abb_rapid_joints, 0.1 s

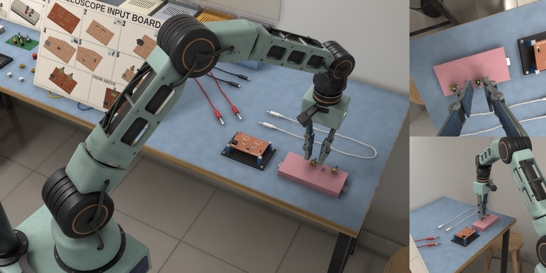R joints 18 40 -12 77 9 63 -38, 558 -253 845, 0 -1 -100, -12 99 -1, 23. Torso joints 222. Base. Camera -314 -563 1752, 58 43 -69, 60 -80 -1
MoveAbsJ [17.7,40.3,-12.3,77.0,8.6,63.3,-37.9], vmax, fine, tool0;
g_MoveTo 23.0;
Set_torso [222.4];
Set_base [0.0,0.0,0.0];

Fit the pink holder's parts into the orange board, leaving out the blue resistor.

MoveAbsJ [17.7,40.5,-12.3,77.9,8.6,62.3,-38.0], vmax, fine, tool0;
Set_base [-0.1,0.0,0.0];
